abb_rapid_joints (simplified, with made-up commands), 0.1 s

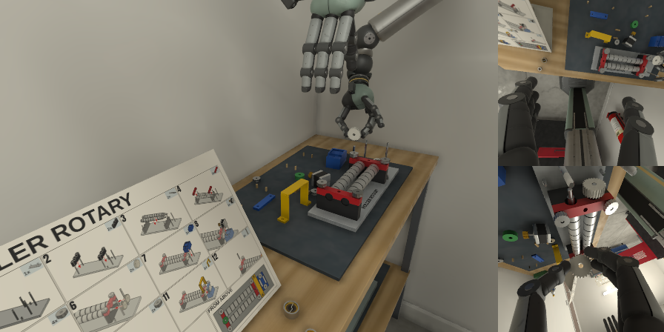R joints 89 65 -124 88 -45 45 -52, 441 -310 178, -17 69 -70, -96 5 29, 30, tips 0 -25 145, 23 14 145, 0 23 147, -23 77 145. L joints 125 20 -110 122 -62 24 -80, 407 29 394, -1 -7 -100, -6 -100 7, 126, tips 0 76 145, 23 -74 147, 0 -74 146, -23 -74 146. Torso joints 935. Base. Camera 258 549 473, 50 -76 -43, -85 -52 -6
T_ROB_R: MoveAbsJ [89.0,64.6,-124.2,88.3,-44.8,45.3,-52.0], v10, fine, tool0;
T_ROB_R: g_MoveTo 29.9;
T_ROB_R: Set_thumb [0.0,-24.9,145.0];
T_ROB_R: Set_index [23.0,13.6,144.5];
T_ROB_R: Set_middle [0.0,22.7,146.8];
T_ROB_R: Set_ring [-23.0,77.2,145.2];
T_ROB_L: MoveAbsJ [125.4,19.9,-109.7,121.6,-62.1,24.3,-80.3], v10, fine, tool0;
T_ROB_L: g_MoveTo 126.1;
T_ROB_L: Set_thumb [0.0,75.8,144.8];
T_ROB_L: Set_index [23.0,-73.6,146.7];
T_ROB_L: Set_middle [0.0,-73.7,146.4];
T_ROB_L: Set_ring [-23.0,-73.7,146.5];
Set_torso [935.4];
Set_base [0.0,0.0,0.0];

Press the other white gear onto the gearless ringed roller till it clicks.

T_ROB_R: MoveAbsJ [85.2,56.4,-130.5,70.0,-51.5,65.8,-55.0], v800, fine, tool0;
T_ROB_R: g_MoveTo 14.7;
T_ROB_R: Set_thumb [0.0,-13.9,142.0];
T_ROB_R: Set_index [23.0,11.7,144.2];
T_ROB_R: Set_middle [0.0,6.7,141.8];
T_ROB_R: Set_ring [-23.0,77.8,144.5];
T_ROB_L: MoveAbsJ [122.4,12.6,-107.7,115.4,-60.9,23.7,-78.4], v400, fine, tool0;
T_ROB_L: Set_thumb [0.0,75.7,144.9];
T_ROB_L: Set_index [23.0,-73.4,146.6];
T_ROB_L: Set_middle [0.0,-73.3,146.5];
T_ROB_L: Set_ring [-23.0,-73.8,146.4];
Set_base [0.1,-0.2,0.0];
